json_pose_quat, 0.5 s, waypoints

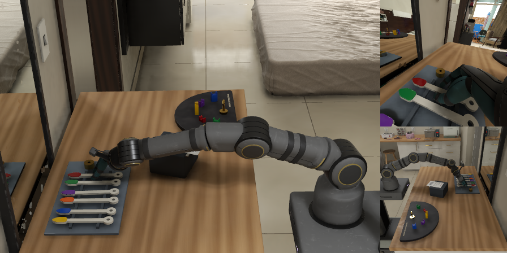R 731 -92 866, 62 -1 -79, -1 -100 0, 10, tips 13 23 105, 13 55 105, 5 37 63. Base. Camera 402 1337 1852, 3 -86 -50, -100 -2 -3
{"arm": {"position": [0.731, -0.092, 0.866], "rotation": [0.002, 0.945, -0.003, 0.326], "gripper": 0.010, "thumb": [0.013, 0.023, 0.105], "index": [0.013, 0.055, 0.105], "middle": [0.005, 0.037, 0.063]}, "base": [0.000, 0.000, 0.000]}

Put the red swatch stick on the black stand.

{"arm": {"position": [0.731, -0.091, 0.865], "gripper": 0.002, "thumb": [0.013, 0.029, 0.105], "index": [0.013, 0.050, 0.105]}, "base": [0.000, 0.000, 0.001]}
